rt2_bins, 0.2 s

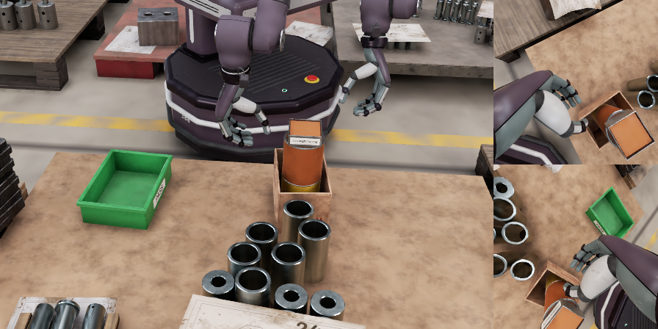R 511 -433 275, 35 51 -79, -54 -58 -61, 34, tips 15 18 140, 21 66 140, 4 67 140, -12 67 136, -27 70 121. L 558 -161 280, -21 -62 -75, -65 -49 58, 34, tips 15 -18 140, 21 -66 140, 4 -67 141, -12 -67 136, -28 -70 121. Camera 1351 -1186 969, -62 54 -57, 65 76 1

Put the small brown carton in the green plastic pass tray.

0 128 128 113 128 128 128 179 128 128 128 128 128 128 128 128 128 128 128 128 128 128 128 128 128 113 128 128 128 179 128 128 128 128 128 128 128 128 128 128 128 128 128 128 128
